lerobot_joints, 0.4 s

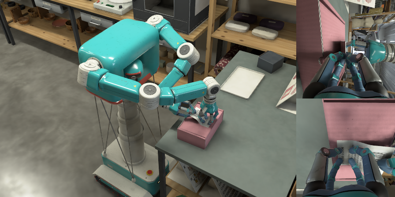R joints 85 9 -68 49 79 -90 -84, 538 6 88, 1 -2 -100, -76 65 -2, 27, tips 0 -20 123, 21 0 123, 0 20 122, -20 0 122. L joints 95 -2 -108 91 37 -114 1, 461 -2 110, 90 36 -25, -7 68 73, 0, tips 0 5 121, 5 0 122, 0 -5 123, -5 0 123. Torso joints 422. Base. Camera 1020 -1045 1206, -48 59 -65, 80 59 -6
{"right_j1.pos": 85.3, "right_j2.pos": 8.6, "right_j3.pos": -67.6, "right_j4.pos": 49.0, "right_j5.pos": 78.5, "right_j6.pos": -89.6, "right_j7.pos": -83.8, "right_grip.pos": 21, "right_thumb_x.pos": 0.0, "right_thumb_y.pos": -20.4, "right_thumb_z.pos": 123.0, "right_index_x.pos": 20.8, "right_index_y.pos": 0.0, "right_index_z.pos": 123.0, "right_middle_x.pos": 0.0, "right_middle_y.pos": 19.7, "right_middle_z.pos": 122.5, "right_ring_x.pos": -19.7, "right_ring_y.pos": 0.0, "right_ring_z.pos": 122.5, "left_j1.pos": 95.4, "left_j2.pos": -1.7, "left_j3.pos": -107.9, "left_j4.pos": 91.2, "left_j5.pos": 37.1, "left_j6.pos": -114.3, "left_j7.pos": 1.2, "left_grip.pos": 0, "left_thumb_x.pos": 0.0, "left_thumb_y.pos": 5.0, "left_thumb_z.pos": 121.2, "left_index_x.pos": 5.5, "left_index_y.pos": 0.0, "left_index_z.pos": 122.2, "left_middle_x.pos": 0.0, "left_middle_y.pos": -5.3, "left_middle_z.pos": 122.6, "left_ring_x.pos": -5.4, "left_ring_y.pos": 0.0, "left_ring_z.pos": 123.5, "t1.pos": 421.7, "forward.pos": 0.0, "left.pos": 0.0, "turn_left.pos": 0.0}

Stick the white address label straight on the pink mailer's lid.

{"right_j1.pos": 84.8, "right_j2.pos": 7.9, "right_j3.pos": -67.9, "right_j4.pos": 47.8, "right_j5.pos": 78.4, "right_j6.pos": -89.0, "right_j7.pos": -84.6, "right_grip.pos": 24, "right_thumb_x.pos": 0.0, "right_thumb_y.pos": -20.9, "right_thumb_z.pos": 123.3, "right_index_x.pos": 20.3, "right_index_y.pos": 0.0, "right_index_z.pos": 123.2, "right_middle_x.pos": 0.0, "right_middle_y.pos": 22.5, "right_middle_z.pos": 124.3, "right_ring_x.pos": -22.7, "right_ring_y.pos": 0.0, "right_ring_z.pos": 124.6, "left_j1.pos": 95.7, "left_j2.pos": -1.5, "left_j3.pos": -107.6, "left_j4.pos": 91.5, "left_j5.pos": 37.2, "left_j6.pos": -114.6, "left_j7.pos": 1.2, "left_grip.pos": 0, "left_thumb_x.pos": 0.0, "left_thumb_y.pos": 6.8, "left_thumb_z.pos": 121.4, "left_index_x.pos": 7.1, "left_index_y.pos": 0.0, "left_index_z.pos": 122.3, "left_middle_x.pos": 0.0, "left_middle_y.pos": -6.9, "left_middle_z.pos": 122.7, "left_ring_x.pos": -7.0, "left_ring_y.pos": 0.0, "left_ring_z.pos": 123.5, "t1.pos": 421.3, "forward.pos": -0.1, "left.pos": 0.0, "turn_left.pos": 0.0}
